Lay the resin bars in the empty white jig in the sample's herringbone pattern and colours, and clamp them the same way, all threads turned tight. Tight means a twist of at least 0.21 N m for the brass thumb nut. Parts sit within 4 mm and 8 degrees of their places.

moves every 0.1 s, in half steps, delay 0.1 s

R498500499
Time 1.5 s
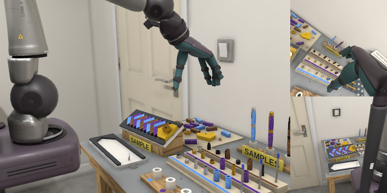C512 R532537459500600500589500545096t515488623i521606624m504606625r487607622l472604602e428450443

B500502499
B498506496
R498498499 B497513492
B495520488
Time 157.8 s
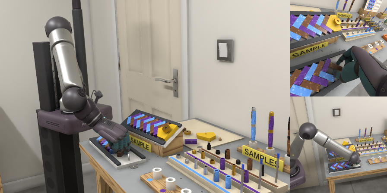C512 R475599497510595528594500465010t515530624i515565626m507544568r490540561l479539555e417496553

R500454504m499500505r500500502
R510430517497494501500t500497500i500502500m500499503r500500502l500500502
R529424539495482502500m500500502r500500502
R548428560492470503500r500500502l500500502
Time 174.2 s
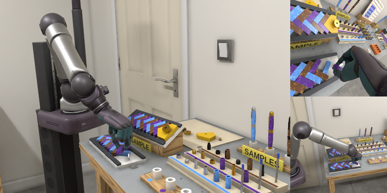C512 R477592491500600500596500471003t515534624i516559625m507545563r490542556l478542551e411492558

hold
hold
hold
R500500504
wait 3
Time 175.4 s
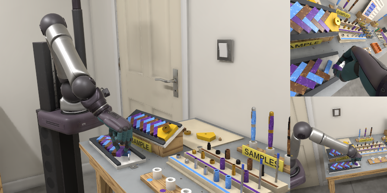C512 R477596491500600500594500467003t515534624i516559625m507545563r490542556l478542551e411493557

R505514524
R507510525
R508510523
R508506521t501509498i501491497
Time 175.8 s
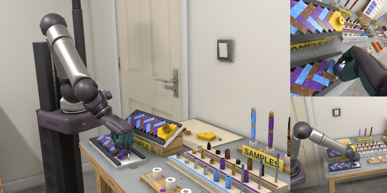C512 R478598495500600500594500466003t515534624i516559625m507545563r490542556l478542551e411492558

R504504515t500503499i500497499
Rt500499500i500501500
R498502504t500497500i500503500
hold
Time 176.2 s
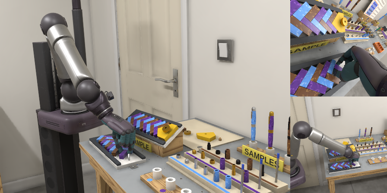C512 R479599497500600500594500466006t515532624i516561625m507545563r490542556l478542551e412492558

R499500502i500502500
Ri499502500m500500502r500498502l500499502
Rt500499500m500499507r500498506l500499503
Ri500501500m500500505
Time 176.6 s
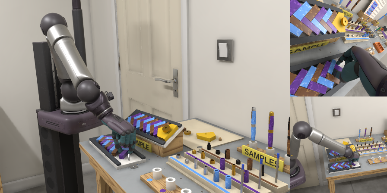C512 R479599497500600500594500466008t515531624i515564625m507544565r490541559l478541553e412492558

R500488500t500499500i500501500m500500503l501498503
R504468495m500498504r500500502l501498503
R518460484t500502500i500498500m499499506r500500504l501499505
R537472470t501506499i501493499m499500503r500500502l500500502
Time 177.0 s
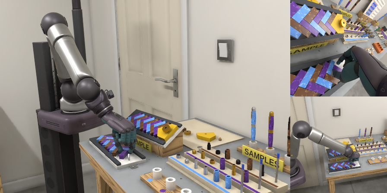C512 R480596495500600500594500466008t515530624i515564625m507542572r490540564l479539557e412491560

R543498466t500501500i500498500m500501503r500500502l500500502
R530522476t500505499i500495499m500501500r501500500l500501500
R507530494t500499500i500499500m500500501r500500501l501500501
R484522511t500504499i501494498m500500499r500500499l501500499
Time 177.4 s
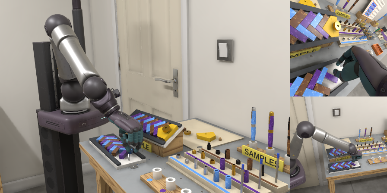C512 R485597491500600500594500466001t515535623i516559625m506544573r490540565l479539559e416494555

R474510519t500499500i500501500m500500501r500500501l500500501
R472502519t499498501i499504501
R478500516l500500501
Rt500498501
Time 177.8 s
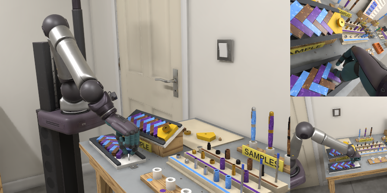C512 R481599494500600500594500466004t515533624i515561625m506544574r490540566l479539560e413493557

hold
hold
hold
R504490500
R510478498t500496500i500504500
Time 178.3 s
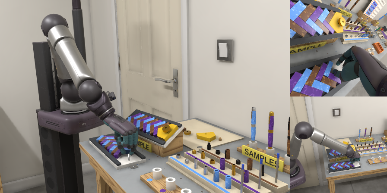C512 R481599494500600500594500466005t515532624i515561625m506544574r490540566l479539560e413493557

R514454502500502500500
R515434511500504500500
R532426538500514500500
R550430565500522500500
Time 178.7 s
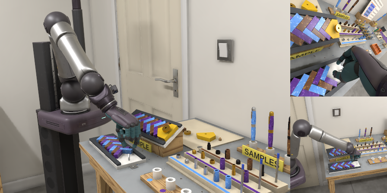C512 R484589496500600500593500463010t515529624i516565625m506544574r490540566l479539560e415489563

R569436587500528500500
R575438594500532500500
R578438597500532500500
R578440597500534500500
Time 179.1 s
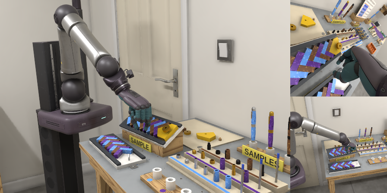C512 R495580509500600500586500450010t515529624i516565625m506544574r490540566l479539560e421484576

R581450600500534500500
R583462601501536498500
R583486601501534498500
R579512600501534498500
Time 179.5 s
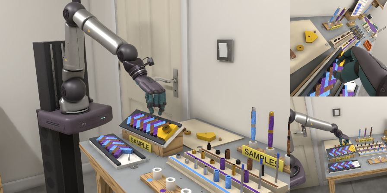C512 R510572528500600500573500432010t515529624i516565625m506544574r490540566l479539560e427480594

R574544591500532500500
R565568581500528500500
R559584571500526500500
R554586567498522499500
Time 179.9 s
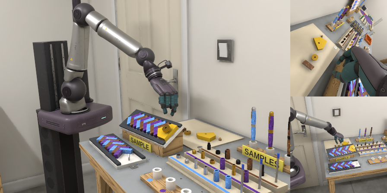C512 R522582542499600500560501420010t515529624i516565625m506544574r490540566l479539560e438482598

R547580562499520497500
R540566552499518497500
R526542535
hold
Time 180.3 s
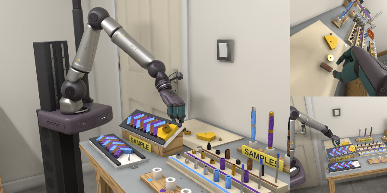C512 R530594551500600500551500414010t515529624i516565625m506544574r490540566l479539560e451486603

R500506504500502500500
hold
hold
hold
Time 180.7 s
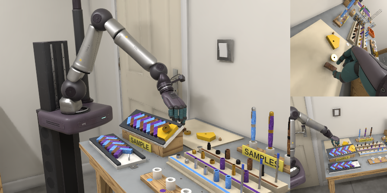C512 R530595552500600500551500414010t515529624i516565625m506544574r490540566l479539560e452487604

hold
hold
R496498498
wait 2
R496516498500502500500
R496532498t500505500i500496500
R498534499
R498522499t500505500i500496500
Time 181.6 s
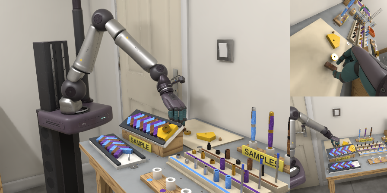C512 R530599552500600500550500413007t515531624i516563625m506544574r490540566l479539560e455489604

Rt500504500i500495500
Rt500499500i500499500
Rt501504498i501495498m500500499r500500499l500500499
Rt501509497i501491497m500500497r500500497l500500497
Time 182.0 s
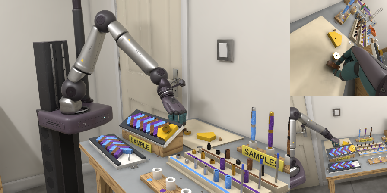C512 R530600552500600500550500413004t515533624i516560625m506544574r490540566l479539560e456489605

Rt502513496i502489496l501500497
Rt501512496m500500497r500500497l501501497
R496484500t501512496m500500497r500500497l501501497
R496456498m500500497r500500497
